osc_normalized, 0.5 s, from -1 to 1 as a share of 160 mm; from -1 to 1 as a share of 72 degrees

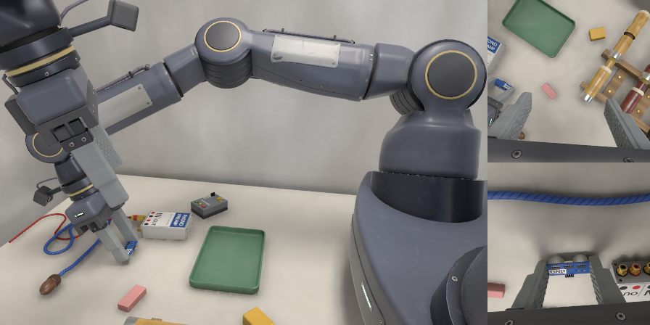R 561 -103 819, -42 -5 -91, 14 -99 0, 44. L 474 58 1039, -28 -23 -93, -51 86 -6, 80. Base. Camera 280 382 1195, 13 -92 -37, -99 -15 3

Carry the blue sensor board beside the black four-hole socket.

[-0.073, -0.127, 0.371, 0.003, -0.138, -0.097, 0.37, 0.000, 0.000, 0.000, 0.000, 0.000, 0.000, -0.45, 0.000, 0.000, 0.000]
